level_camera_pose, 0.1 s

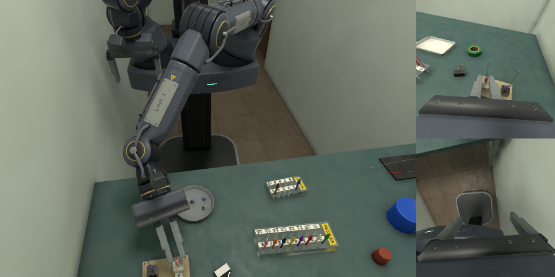R -206 413 663, 0 100 0, -100 0 -7, 110. L -68 540 203, 34 51 -79, -92 0 -39, 14. Camera 599, 0 71 70, 100 0 0
R448603416500600500400500493110 L483635301534551421408500461014

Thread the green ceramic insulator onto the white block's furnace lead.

L483635301534551421408500461022
